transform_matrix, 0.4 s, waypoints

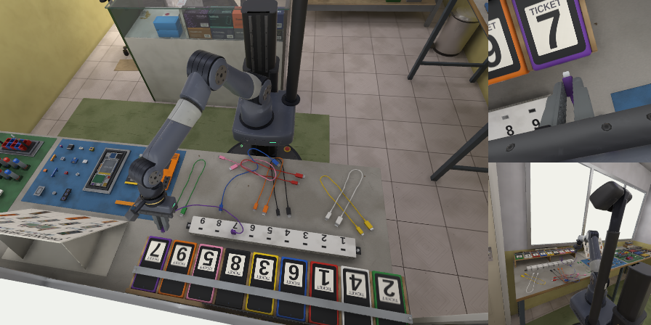R 664 -225 114, 34 -1 -94, -3 -100 0, 12. Base. Camera 892 137 908, -52 -15 -84, -15 99 -8
matrix: 0.939 -0.025 0.344 0.664 -0.023 -1.000 -0.010 -0.225 0.344 0.001 -0.939 0.114; gripper: 0.012
base: 0.000 0.000 0.000

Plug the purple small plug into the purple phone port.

matrix: 0.938 -0.024 0.345 0.666 -0.021 -1.000 -0.010 -0.225 0.346 0.002 -0.938 0.111; gripper: 0.000
